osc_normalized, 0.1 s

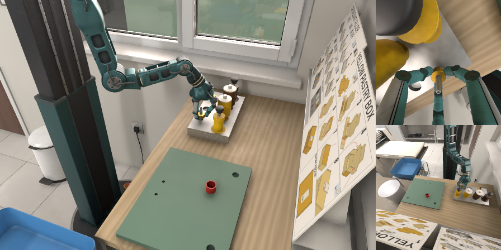R 389 227 71, 0 0 -100, -89 -46 -1, 27, tips 0 -22 152, 19 11 152, -19 11 152. Base. Camera 793 -720 810, -35 71 -61, 90 44 -1

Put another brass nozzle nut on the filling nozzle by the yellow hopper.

[0.000, 0.000, 0.000, -0.003, 0.006, -0.021, 0.83, 0.000, 0.000, 0.000, -0.008, -0.007, -0.005, 0.007, -0.007, -0.004, 0.000, 0.000, 0.000]
